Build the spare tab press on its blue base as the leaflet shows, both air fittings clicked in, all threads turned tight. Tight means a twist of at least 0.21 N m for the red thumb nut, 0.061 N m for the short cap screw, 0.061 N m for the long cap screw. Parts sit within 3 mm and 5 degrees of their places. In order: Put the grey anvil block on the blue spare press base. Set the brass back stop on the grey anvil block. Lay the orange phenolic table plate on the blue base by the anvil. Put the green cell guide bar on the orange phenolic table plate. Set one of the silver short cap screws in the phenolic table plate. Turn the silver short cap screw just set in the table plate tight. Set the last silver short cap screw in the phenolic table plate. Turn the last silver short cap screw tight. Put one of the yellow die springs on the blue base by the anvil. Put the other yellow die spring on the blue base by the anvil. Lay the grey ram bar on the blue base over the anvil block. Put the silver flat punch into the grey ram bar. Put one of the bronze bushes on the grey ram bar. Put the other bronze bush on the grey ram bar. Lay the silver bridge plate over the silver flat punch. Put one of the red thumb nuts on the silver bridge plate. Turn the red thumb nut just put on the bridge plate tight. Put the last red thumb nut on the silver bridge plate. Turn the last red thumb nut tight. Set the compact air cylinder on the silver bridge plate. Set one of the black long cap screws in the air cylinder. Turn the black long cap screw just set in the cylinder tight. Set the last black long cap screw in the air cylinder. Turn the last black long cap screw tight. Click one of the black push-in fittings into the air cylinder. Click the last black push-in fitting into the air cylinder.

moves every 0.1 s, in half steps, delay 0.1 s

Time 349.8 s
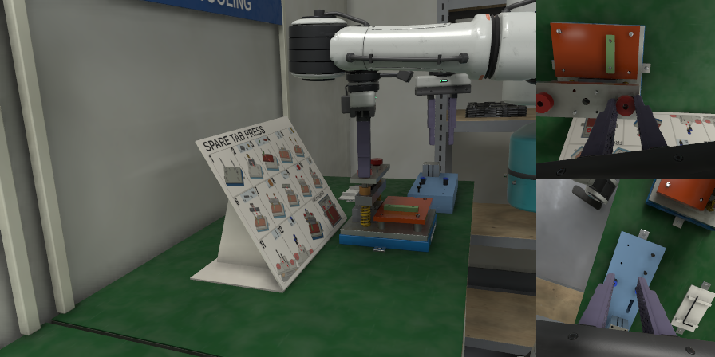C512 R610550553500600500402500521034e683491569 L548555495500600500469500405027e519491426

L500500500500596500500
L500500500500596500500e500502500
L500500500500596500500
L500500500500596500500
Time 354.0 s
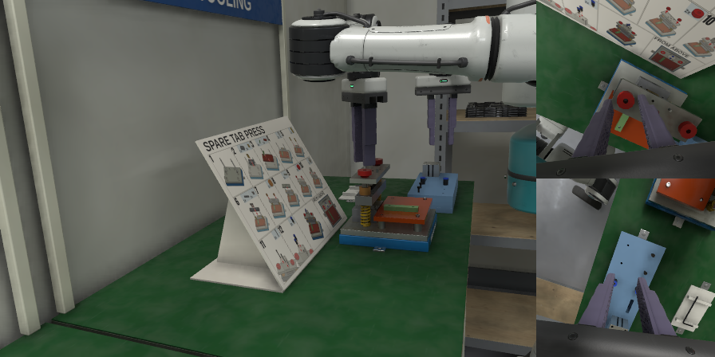C512 R610550553500600500402500522034e683491569 L548548495500600500480500598039e519491427

R508512529500536500500 L475492447
R509514539500550500500 L464494422e476500416
R509516545500558500500 L456500405e478500398
R510518549500560500500 L451504397
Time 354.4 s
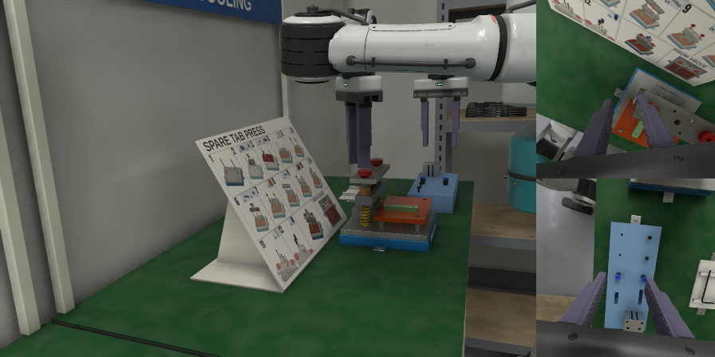C512 R612553560500600500414500551062e685492568 L542547481500600501480500598039e515491415

R510518551502562500500 L451506393
R510518551502562500500 L451508391
R510518551500562500500 L451508391
R510518551500562500500 L451508393
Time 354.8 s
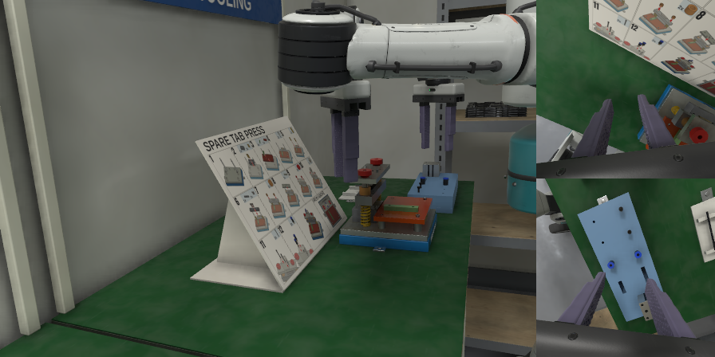C512 R614557571500600500446500584062e688494568 L532548458500600501480499598039e514493389

R510518551502562500500 L454508399
R510518551502562500500 L457506407e538500401
R510518551502560500500 L467504429
R512518551502560500500 L478502454
